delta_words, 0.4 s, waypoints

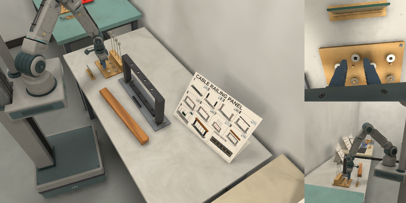R -336 1167 1281, 1 100 0, -52 0 86, 32. Base. Camera 1220, 0 77 63, 100 0 0

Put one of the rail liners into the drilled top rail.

R left 1 down 23 near 1 tipaway 0 B500500500
